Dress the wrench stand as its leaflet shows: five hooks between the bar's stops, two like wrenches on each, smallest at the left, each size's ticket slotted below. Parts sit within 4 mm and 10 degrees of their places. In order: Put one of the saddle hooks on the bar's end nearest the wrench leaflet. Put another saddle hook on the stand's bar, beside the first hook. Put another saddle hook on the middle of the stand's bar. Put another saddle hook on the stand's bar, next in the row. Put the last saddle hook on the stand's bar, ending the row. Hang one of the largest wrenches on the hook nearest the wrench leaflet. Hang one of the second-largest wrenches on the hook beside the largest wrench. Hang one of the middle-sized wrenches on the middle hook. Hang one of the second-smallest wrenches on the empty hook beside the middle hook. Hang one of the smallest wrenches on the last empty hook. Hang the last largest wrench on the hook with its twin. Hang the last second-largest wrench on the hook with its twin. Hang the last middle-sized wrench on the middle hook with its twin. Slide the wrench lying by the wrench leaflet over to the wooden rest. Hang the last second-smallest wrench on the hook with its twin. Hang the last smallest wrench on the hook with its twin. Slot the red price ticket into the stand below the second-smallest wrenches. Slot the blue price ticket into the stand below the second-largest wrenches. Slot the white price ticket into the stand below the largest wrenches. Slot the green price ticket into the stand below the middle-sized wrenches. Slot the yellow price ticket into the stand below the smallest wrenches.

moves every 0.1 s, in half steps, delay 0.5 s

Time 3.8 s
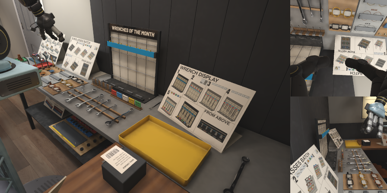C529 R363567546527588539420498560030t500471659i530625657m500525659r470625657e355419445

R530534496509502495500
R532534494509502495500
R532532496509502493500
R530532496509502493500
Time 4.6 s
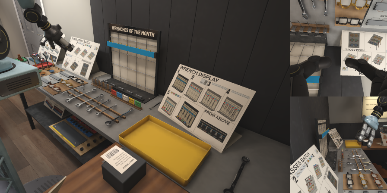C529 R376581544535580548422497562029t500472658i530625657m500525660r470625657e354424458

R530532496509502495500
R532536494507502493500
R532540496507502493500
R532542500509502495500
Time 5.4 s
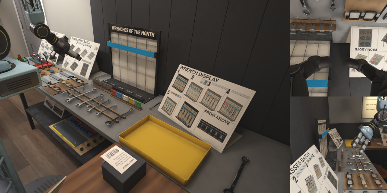C529 R389595542543571556423496563029t500473658i530625657m500525660r470625657e363435478

R523552509504502498500
R520554512
R516554514e514556549
R516552514
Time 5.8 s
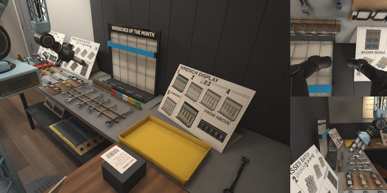C529 R395605543545566560423495564029t500473658i530625657m500525660r470625657e368446491

R514552514
R514552514
R514550514
R509536511
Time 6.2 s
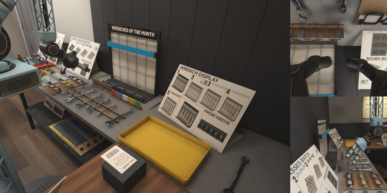C529 R400616546547565560424495565029t500473658i530625657m500525660r470625657e372457501

R503516506
hold
hold
R502502502
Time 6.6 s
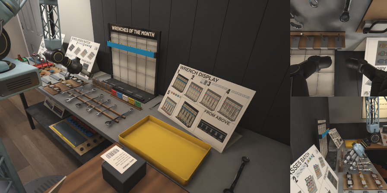C529 R403627549547564560424495565029t500473658i530625657m500525660r470625657e376468509

R508516513e499518510
R515530524502500498500e503534522
R517532526e507534521
R514524518e508524513
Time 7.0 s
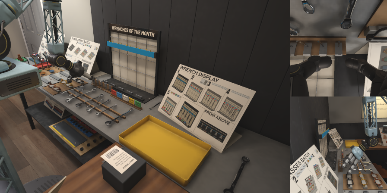C529 R404630550547564561424495564029t500473658i530625657m500525660r470625657e377470511

R507510509
R502502504
hold
hold
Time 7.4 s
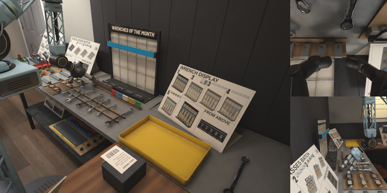C529 R406635553547564561424495564029t500473658i530625657m500525660r470625657e377476514

Rt500502500m500496500
Rt500506500m500495500
Rt500509500m500495500
Rt500503500m500495500
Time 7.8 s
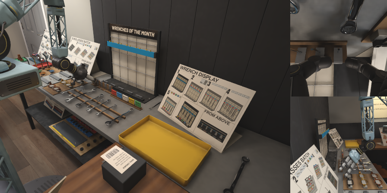C529 R407637555547564561424495565028t500473658i530625657m500525660r470625657e378477515

Rt500502500m500495500
Rt500502500
hold
Rt500499500i500499501m500497499r500499501
Rt500501499i500494505m500494497r500494505
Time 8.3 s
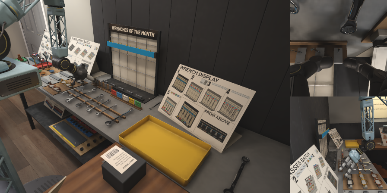C529 R407637555547564561424495565018t500479657i530625657m500520660r470625657e378477515

Rt500503498i500493506m500491495r500493506
Ri500492506r500492506
Rt500505498i500492506m500491495r500492506
Ri500492506r500492506
Ri500492505r500492505
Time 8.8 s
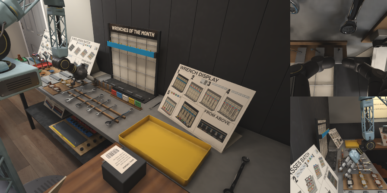C529 R407637555547564561424495564014t500479657i530624657m500517660r470624657e378477515

R502486502i500492505r500492505
R502462502i500492505r500492505
R504438498i500492505m500491496r500492505
R509426491i500492504r500492504e496426452
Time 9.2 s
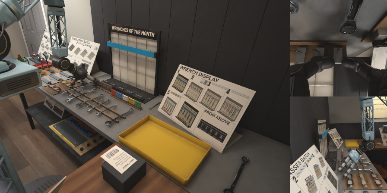C529 R407637555547564561424495564014t500479657i530614665m500517660r470614665e378477515

R528426478t500503498i500493504m500494497r500493504e507424445
R556430463t500502499i500496502m500496498r500496502e527430438
R577434454i500501499r500501499e544436434
R582438449498500500500t500503499m500495498e548438432
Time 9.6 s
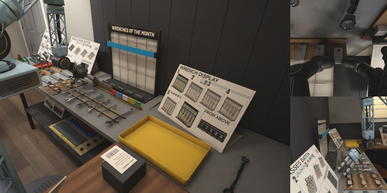C529 R407632555547563561424495564014t500479658i530605671m500516660r470605671e378470510

R571448457i500504498m500496498r500504498e550448435
R551462470i500504498r500504498e555464443
R536474477e566478447
R532478482i500502499r500502499e572482445
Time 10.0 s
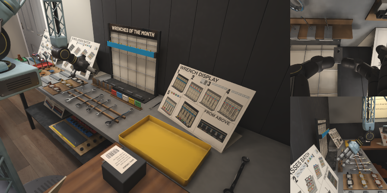C529 R415617549547564561424495564014t500478658i530597675m500516660r470597675e382456498

R532478480i500502499r500502499e573484441
R532476480e571486437
R532474480t500503498e568486433
R532476480i500499501r500499501e564488432
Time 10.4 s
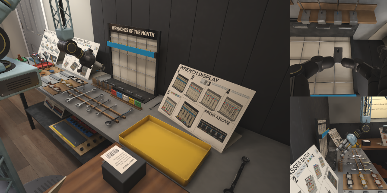C529 R428607541547564560424496564014t500478658i530601673m500516660r470601673e394447485

R532476480e560490430
R534476480i500497501r500497501e554490429
R534474480i500499500r500499500e550490429
R536474479500498500500e547492426
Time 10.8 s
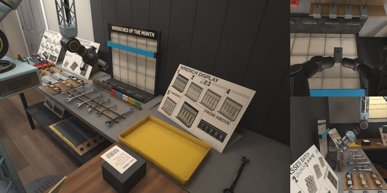C529 R434602537548564560424496565014t500478658i530603672m500516660r470603672e408444472

R537472477i500502499m500496499r500502499e543492424
R537472477i500503499r500503499e537492423
R537472477e531492424
R539470477t500502499m500496498e527494422
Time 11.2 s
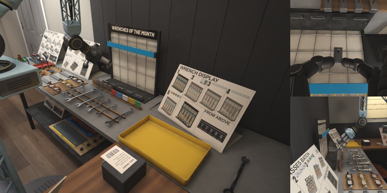C529 R441597533548564560424496565014t500479658i530601673m500516660r470601673e419442458

R541468475500500498500e524492420
R543468473e520492421
R543468473e514494422
R547466472e508492420
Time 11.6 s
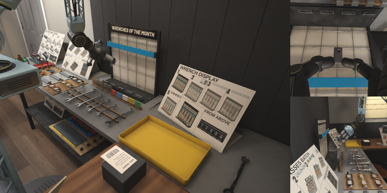C529 R449591528547564560423496564014t500479658i530604672m500516661r470604672e426440442

R551462470i500500499r500500499e504492419
R550460468e500490421
R554460465e496492422
R558458465e490492423
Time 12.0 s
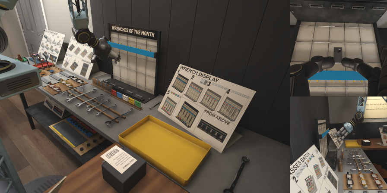C529 R457585523548564560424497564014t500479658i530604672m500516661r470604672e429438426

R564454464e488494423
R576454466e494500422
R592458475500500498500e511514426
R602474495e540534445
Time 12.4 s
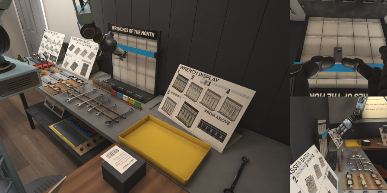C529 R468577516548564560424497564014t500479658i530604671m500516661r470604671e429435409

R603492517e559548469
R587504534i500500501r500500501e562550492
R563508535500500500500e551542504
R531504520t500503499i500497502m500494497r500497502e531524504
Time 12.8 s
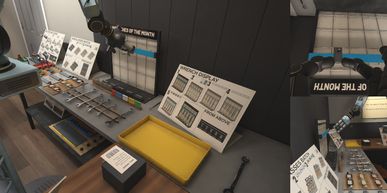C529 R482567509548564560423498564014t500479658i530604671m500516661r470604671e427435394

Rt500503498i500495503r500495503
R498498500t500504498i500495503m500493496r500495503
Rt500502499i500496502m500495498r500496502
Ri500500499m500496498r500500499
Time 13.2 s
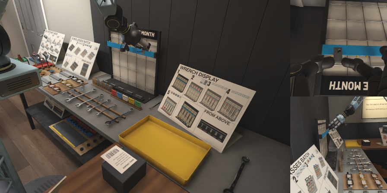C529 R502566512548564560423498564014t500479658i530605671m500516661r470605671e438444391

R500500500i500503498r500503498
R503504508500498500500i500505498r500505498
R510512519500494500500i500504498r500504498e530528494
R511518521500494500500
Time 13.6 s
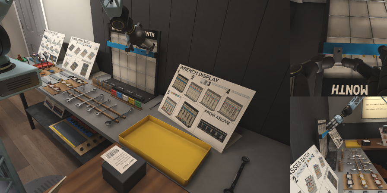C529 R504566514548564560423498564014t500479658i530600674m500516661r470600674e440446391

R507516511
R500510504
R498512502
R500514500
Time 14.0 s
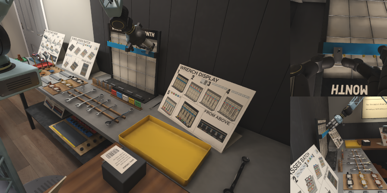C529 R505567515548564560423498563014t500479658i530603672m500516661r470603672e442448391

R500518498t500503499i500498501m500494497r500498501e518524484
R498518500i500495503r500495503
Rt500504499i500494503m500492497r500494503
Rt500503499i500494503m500493497r500494503
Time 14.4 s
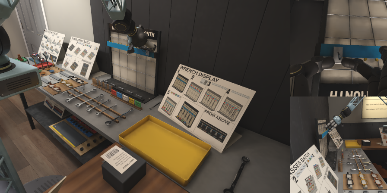C529 R506569517547564561421498562014t500479657i530604672m500516660r470604672e445451391

Ri500495502m500492496r500495502
Rt500504499
Rt500502499i500500501m500496498r500500501
Rt500499500i500503499m500500501r500503499
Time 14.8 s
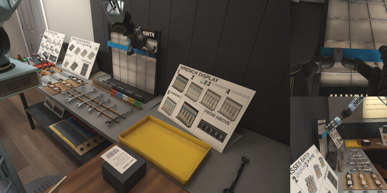C529 R506572516547564561421498562014t500479657i530601673m500517660r470601673e448454388

Ri500502499m500501500r500502499
Rt500499500
Rt500498500m500502500
Rt500497500m500503500
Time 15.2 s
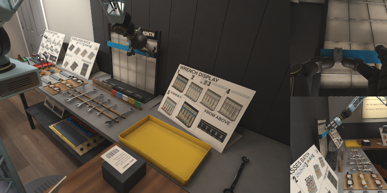C529 R506572516547564561422498562014t500478657i530597675m500516661r470597675e448454388

Rt500493501i500504498m500508500r500504498
Rt500491502i500515491m500511500r500515491
Rt500491503i500516490m500510500r500516490
Rt500492503i500516489m500504500r500516489
Rt500493503i500512491m500499500r500512491
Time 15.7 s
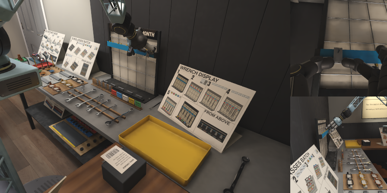C529 R506572516546564561421498562016t500478656i530598675m500517660r470598675e448455388

Ri500509493r500509493
Rt500495503i500506495m500498500r500506495
Ri500504497r500504497
R493498489t500497503
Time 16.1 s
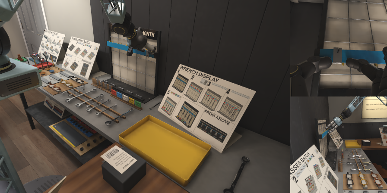C529 R505572517546564561421498562033t500471656i530614665m500528660r470614665e448454388

R476494469t500498503
R454492451t500501501e488504433
R435494446t500505499e485506425
R423510467t500506498e498514450
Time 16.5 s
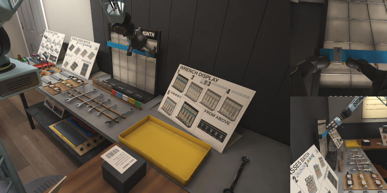C529 R505572517547564561421498562033t500469657i530624658m500526660r470624658e448454389

R414532505502500502500e523528489
R409548531e547544520
R408554540e556550541
R408552540e557554553
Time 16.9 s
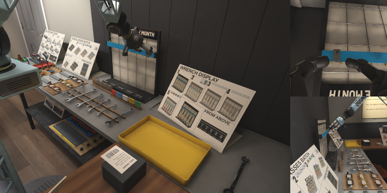C529 R497571508547564561422498562034t500468659i530625657m500525660r470625657e445454378

R408552542500502500500
R408552542
R408554542
R408552542500500502500
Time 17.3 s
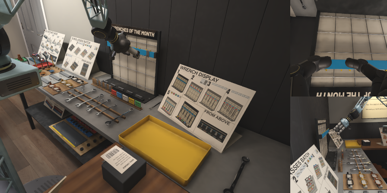C529 R478579512546564562422497562029t500472658i530625657m500525660r470625657e452462380

R408552542
R410552539
R408552540500502500500
R408554540
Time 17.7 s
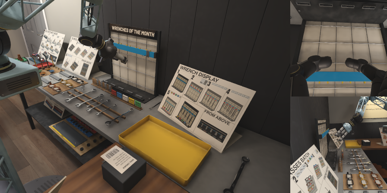C529 R460590521547564561422497563029t500473658i530625657m500525660r470625657e464475395

R408554542
R410552541e499584623
R410552541500502500500e493586622
R420564538
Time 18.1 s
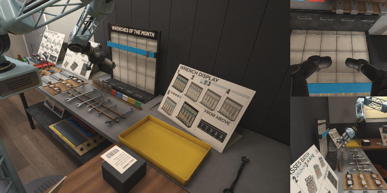C529 R441601529547564561423496563029t500473658i530625657m500525660r470625657e472489418

R436578536
R461584527e480570581
R484578518502500502500e484554552
R497556508e495536523
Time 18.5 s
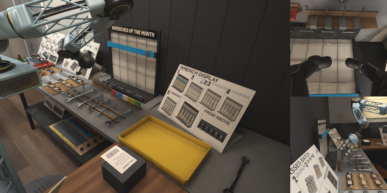C529 R422612538547564561423495564029t500473658i530625657m500525660r470625657e472506444

R500526502e499518506
Re500500500
R500498500
hold
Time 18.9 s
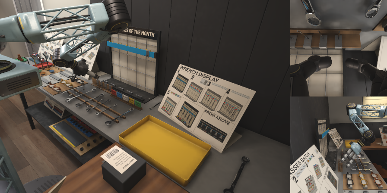C529 R413629544547564561424495565029t500473658i530625657m500525660r470625657e468522462

hold
R509510507
R518522514
R518524516
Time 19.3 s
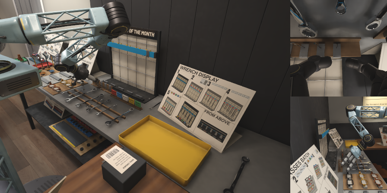C529 R413632545547564561424494564029t500473658i530625657m500525660r470625657e468524463

R512516513e500514500
R505508505e502510498
Re500502500
Rt500499500i500499501m500498499r500499501
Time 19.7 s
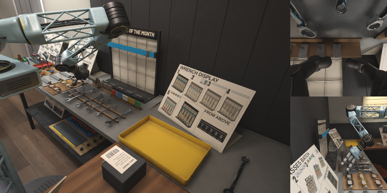C529 R415634546547564561424494564029t500473658i530625657m500525660r470625657e468525463

Rt500501499i500495504m500494498r500495504
R502502502t500503499i500493506m500491497r500493506
Rt500504499i500492506m500492497r500492506
Rt500504499i500492506m500494498r500492506
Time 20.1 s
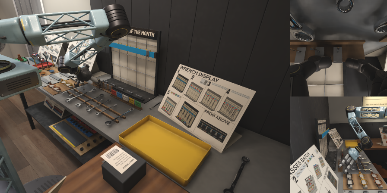C529 R416636548547564561424494565029t500473657i530625657m500525660r470625657e468526463

Rt500504500i500492506r500492506
Rt500504500i500492505m500497500r500492505
Rt500504500i500492505m500496500r500492505
Rt500504499i500492505m500495499r500492505
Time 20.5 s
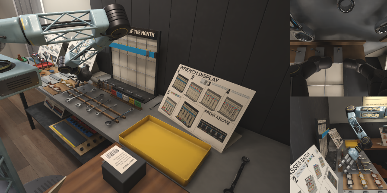C529 R416636548547564561424494565019t500475656i530618662m500517657r470618662e468526463

Rt500505499i500492505m500493498r500492505
Ri500492505r500492505
Ri500494503r500494503
R500498502
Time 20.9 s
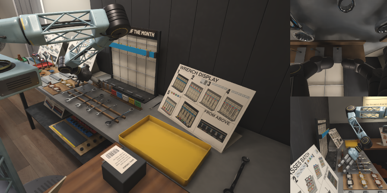C529 R416636548547564561424494564015t500478656i530608669m500516658r470608669e468526463

R500478502e499486494
R502452502t500506498i500497501m500492496r500497501e499464488
R505432495e501440478
R513422490t500504499m500494498e504428465
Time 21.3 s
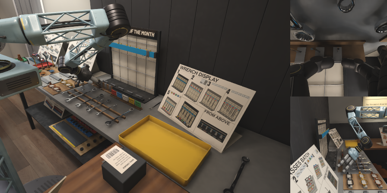C529 R416636548547564561424494564015t500478657i530599675m500516658r470599675e468526463

R534420480498500498500t500503499i500502499m500497499r500502499e511420440
R559420471i500505498m500496499r500505498
R572422463i500506497r500506497
R574422461m500495497
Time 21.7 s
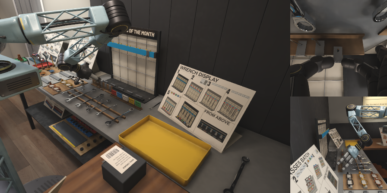C529 R417628548547564561424494564014t500478658i530595676m500516659r470595676e469519461

R572424461i500503498m500496498r500503498
R574422463i500503498r500503498e486408385
R574422463e476412386
R574422461498500498500i500502499r500502499e466412389
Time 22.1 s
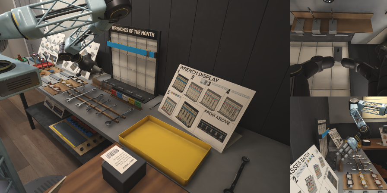C529 R427611542548564561424496564014t500478658i530599674m500516659r470599674e470500444

R574424461e456412393
R574424463
R574422463i500501500r500501500
R574422463
